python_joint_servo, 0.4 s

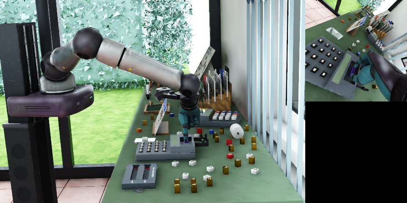R joints 44 74 56 72 -21 66 -101, 570 -29 69, 0 0 -100, -19 98 0, 11, tips 15 28 124, 16 65 125, 7 43 74, -10 40 66, -21 40 59. Torso joints 719. Base. Camera 833 -1433 501, -26 94 -21, 97 25 -5
arm.servo_j([0.760, 1.295, 0.973, 1.264, -0.370, 1.152, -1.771])
arm.gripper.move(0.011)
arm.move_thumb(0.015, 0.028, 0.124)
arm.move_index(0.016, 0.065, 0.125)
arm.move_middle(0.007, 0.043, 0.074)
arm.move_ring(-0.010, 0.040, 0.066)
arm.move_little(-0.021, 0.040, 0.059)
torso.move(0.719)
base.move(0.000, 0.000, 0.000)

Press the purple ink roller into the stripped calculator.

arm.servo_j([0.759, 1.295, 0.973, 1.265, -0.370, 1.151, -1.771])
arm.gripper.move(0.006)
arm.move_thumb(0.015, 0.030, 0.124)
arm.move_index(0.015, 0.062, 0.125)
arm.move_middle(0.007, 0.044, 0.075)
arm.move_little(-0.021, 0.038, 0.060)
